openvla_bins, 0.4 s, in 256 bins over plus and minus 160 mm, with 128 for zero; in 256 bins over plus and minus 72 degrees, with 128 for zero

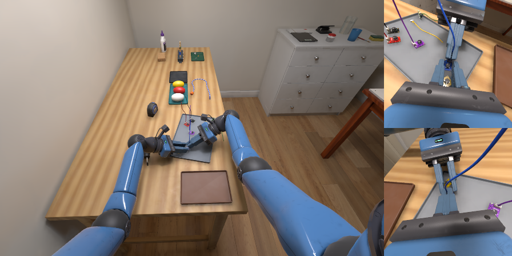R -9 78 863, -82 55 19, -31 -69 65, 1. L -38 93 867, 81 14 57, 34 67 -65, 21. Camera 708, 0 -70 -72

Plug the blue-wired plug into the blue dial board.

129 131 131 128 128 128 0 128 128 128 128 128 128 0
